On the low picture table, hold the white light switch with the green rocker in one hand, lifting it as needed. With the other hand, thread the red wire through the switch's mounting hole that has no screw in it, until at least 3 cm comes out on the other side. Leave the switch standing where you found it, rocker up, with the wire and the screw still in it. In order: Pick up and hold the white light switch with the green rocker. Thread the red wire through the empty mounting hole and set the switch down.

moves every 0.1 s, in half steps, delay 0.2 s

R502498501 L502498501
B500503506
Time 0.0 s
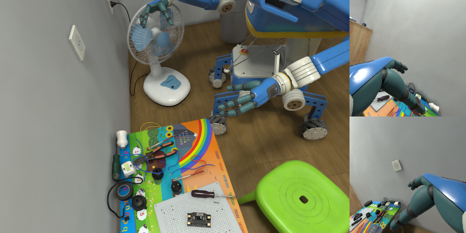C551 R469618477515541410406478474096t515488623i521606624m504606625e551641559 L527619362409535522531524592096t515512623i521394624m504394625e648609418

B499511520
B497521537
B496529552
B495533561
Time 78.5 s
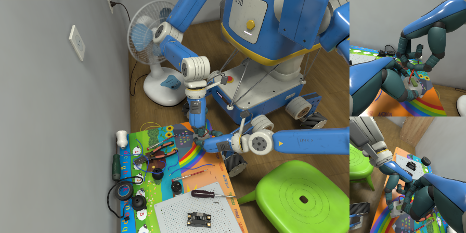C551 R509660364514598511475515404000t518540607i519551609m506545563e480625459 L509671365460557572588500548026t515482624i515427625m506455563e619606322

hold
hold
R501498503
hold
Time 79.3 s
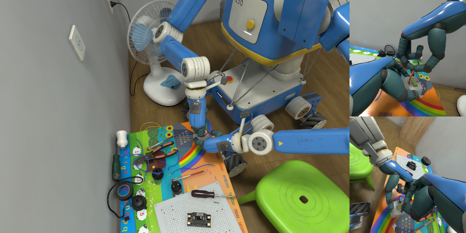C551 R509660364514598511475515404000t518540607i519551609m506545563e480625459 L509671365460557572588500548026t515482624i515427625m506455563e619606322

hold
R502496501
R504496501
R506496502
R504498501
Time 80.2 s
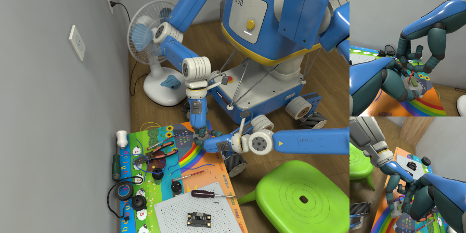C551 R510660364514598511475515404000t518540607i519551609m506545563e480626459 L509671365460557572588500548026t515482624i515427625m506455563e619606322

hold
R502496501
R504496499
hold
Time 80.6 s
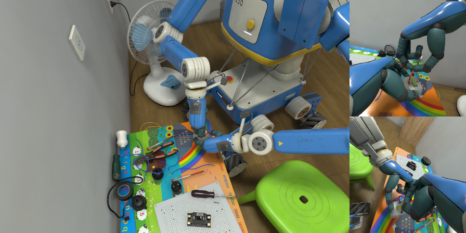C551 R509660364514598511475515404000t518540607i519551609m506545563e480625459 L509671365460557572588500548026t515482624i515427625m506455563e619606322

hold
R497498501
hold
R495498502
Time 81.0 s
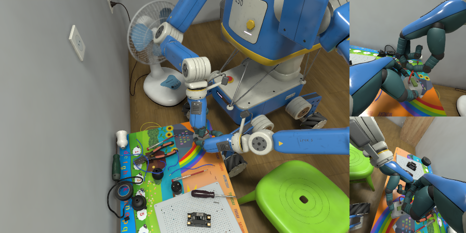C551 R510660364514598511475515404000t518540607i519551609m506545563e480625459 L509671365460557572588500548026t515482624i515427625m506455563e619606322

hold
hold
hold
hold
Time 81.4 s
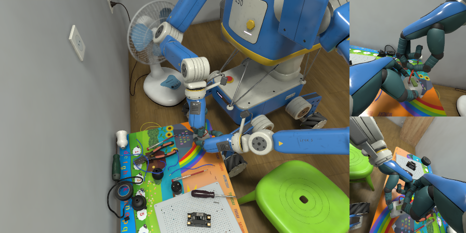C551 R509660364514598511475515404000t518540607i519551609m506545563e480625459 L509671365460557572588500548026t515482624i515427625m506455563e619606322

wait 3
R499500502497502497500
R497502503496502494500
R494504504495502492500
R494504504495500490500
R492506504493500485500
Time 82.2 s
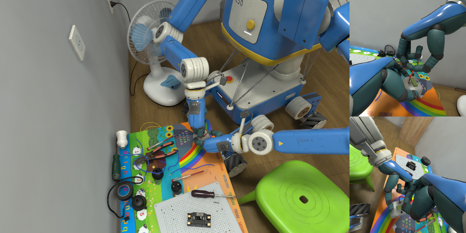C551 R509661364517598510474514404000t518540607i519551609m506545563e480626461 L509671365460557572588500548026t515482624i515427625m506455563e619606322

R490506505492500482500
R490506505492500482500
R492506504493502485500
R492506504493502485500
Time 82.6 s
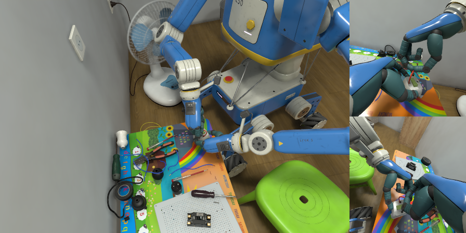C551 R508662365527596505475512404000t518540607i519551609m506545563e480629466 L509671365460557572588500548026t515482624i515427625m506455563e619606322

R494508504495500485500
R495504502495500490500
Lt503488498
hold
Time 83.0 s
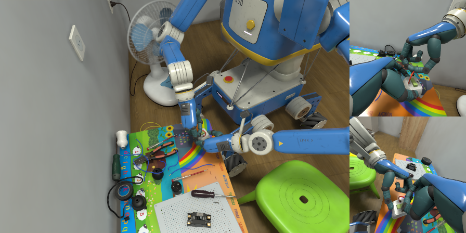C551 R507664365536593501476511403000t518540607i519551609m506545563e481630469 L509671365460558572588500548026t515482624i515427625m506455563e619606322

hold
hold
R497500501499500497500
R495502502496500492500 Lt500488498
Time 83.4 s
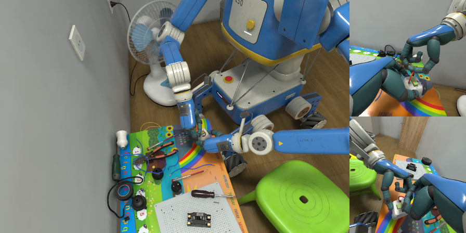C551 R506664365537593501476510403000t518540607i519551609m506545563e481631470 L509671365460557572588500548026t517482624i515427625m506455563e619606322

R494506504495502485500
R494506504493502483500
R495504502
R497500501496500494500
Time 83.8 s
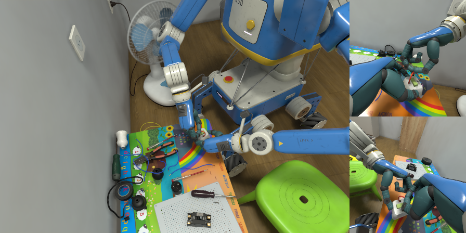C551 R506665365543590498476510403000t518540607i519551609m506545563e482632472 L509671365460557572588500548026t516482624i515427625m506455563e619606322

R500496500498500499500
hold
hold
hold
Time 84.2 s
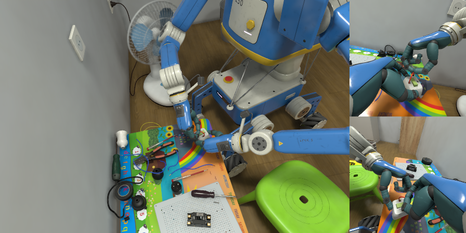C551 R505665365546589496476509403000t518540607i519551609m506545563e483632473 L509671365460557572588500548026t516482624i515427625m506455563e619606322

hold
R502500501492504504500
R501502503485506507500
R503504503486508514500
R504500501492506523500
